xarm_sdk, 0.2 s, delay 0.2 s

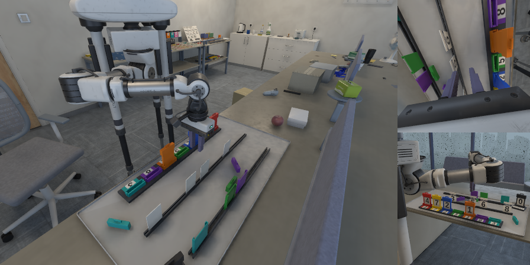R 687 69 154, -1 0 -100, -91 -42 1, 26. Base. Camera 1147 -172 567, -73 39 -56, 46 89 2
arm.set_servo_cartesian([687.5, 69.3, 154.4, 179.6, 0.3, -65.5])
arm.set_gripper_position(202)
base.move(0.0, 0.0, 0.0)

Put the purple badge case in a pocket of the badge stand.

arm.set_servo_cartesian([763.1, 134.4, 140.7, 179.7, 0.1, -65.5])
base.move(-0.1, 0.1, 0.0)
